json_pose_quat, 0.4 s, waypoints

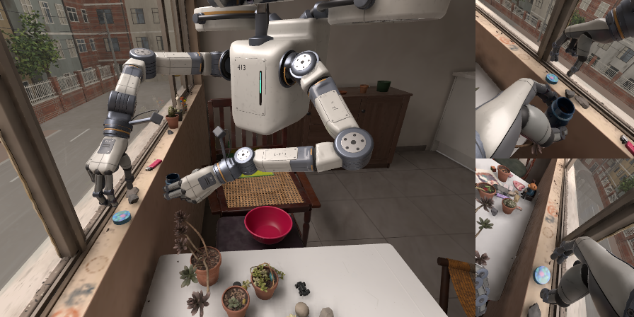R 567 -27 276, 0 -1 -100, 87 50 -1, 56, tips 15 12 124, 24 83 126, 6 83 125, -10 40 66, -22 39 59. L 430 -3 236, 16 -87 -47, -98 -18 -1, 40, tips 15 -18 124, 24 -73 125, 7 -74 125, -10 -43 56, -22 -42 51. Camera 736 543 618, -65 -62 -45, -68 73 -3
{"right": {"position": [0.567, -0.027, 0.276], "rotation": [0.001, -0.500, -0.866, 0.004], "gripper": 0.056, "thumb": [0.015, 0.012, 0.124], "index": [0.024, 0.083, 0.126], "middle": [0.006, 0.083, 0.125], "ring": [-0.010, 0.040, 0.066], "little": [-0.022, 0.039, 0.059]}, "left": {"position": [0.430, -0.003, 0.236], "rotation": [0.326, 0.659, -0.550, 0.396], "gripper": 0.040, "thumb": [0.015, -0.018, 0.124], "index": [0.024, -0.073, 0.125], "middle": [0.007, -0.074, 0.125], "ring": [-0.010, -0.043, 0.056], "little": [-0.022, -0.042, 0.051]}}

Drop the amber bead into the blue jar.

{"right": {"position": [0.582, -0.030, 0.249], "rotation": [-0.002, -0.430, -0.903, 0.002], "thumb": [0.015, 0.011, 0.124], "index": [0.023, 0.082, 0.126], "middle": [0.006, 0.082, 0.125], "little": [-0.021, 0.039, 0.059]}, "left": {"gripper": 0.026, "thumb": [0.018, -0.043, 0.118], "index": [0.023, -0.060, 0.123], "middle": [0.007, -0.062, 0.121], "ring": [-0.010, -0.043, 0.055], "little": [-0.021, -0.042, 0.051]}}
